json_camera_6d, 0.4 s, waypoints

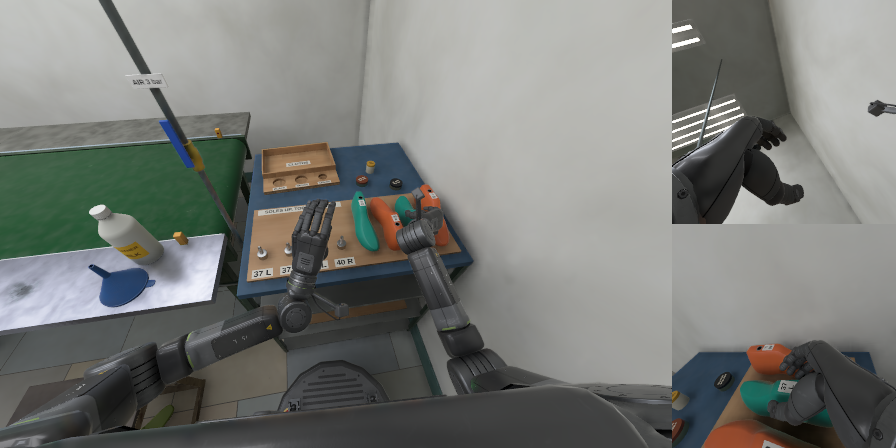R 267 -41 734, -13 -25 96, 99 -11 11, 48, tips 15 15 124, 21 78 125, 4 79 125, -12 79 122, -27 83 110. L -17 -14 530, 28 -74 61, -6 62 78, 70, tips 15 -4 124, 21 -89 125, 4 -89 125, -12 -90 122, -27 -92 108. Base. Head -5 50. Camera 1455, 0 -64 -76
{"right": {"position": [0.267, -0.041, 0.734], "rotation": [-0.077, -0.963, -0.258, 0.988, -0.108, 0.108], "gripper": 0.048, "thumb": [0.015, 0.015, 0.124], "index": [0.021, 0.078, 0.125], "middle": [0.004, 0.079, 0.125], "ring": [-0.012, 0.079, 0.122], "little": [-0.027, 0.083, 0.110]}, "left": {"position": [-0.017, -0.014, 0.530], "rotation": [0.958, 0.255, -0.133, -0.058, 0.624, 0.779], "gripper": 0.070, "thumb": [0.015, -0.004, 0.124], "index": [0.021, -0.089, 0.125], "middle": [0.004, -0.089, 0.125], "ring": [-0.012, -0.090, 0.122], "little": [-0.027, -0.092, 0.108]}, "base": [0.000, 0.000, 0.000], "head": [-0.084, 0.866]}

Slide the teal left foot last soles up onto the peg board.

{"right": {"position": [0.267, -0.025, 0.755], "rotation": [-0.077, -0.963, -0.258, 0.988, -0.108, 0.107], "gripper": 0.039, "thumb": [0.015, 0.020, 0.124], "index": [0.021, 0.074, 0.125], "middle": [0.004, 0.074, 0.125], "ring": [-0.012, 0.075, 0.122], "little": [-0.027, 0.077, 0.110]}, "left": {"position": [-0.016, -0.013, 0.529], "rotation": [0.958, 0.255, -0.133, -0.058, 0.624, 0.779], "gripper": 0.070, "thumb": [0.015, -0.004, 0.124], "index": [0.021, -0.089, 0.126], "middle": [0.004, -0.089, 0.125], "ring": [-0.012, -0.090, 0.122], "little": [-0.027, -0.092, 0.108]}, "base": [0.000, 0.000, 0.000], "head": [-0.084, 0.866]}
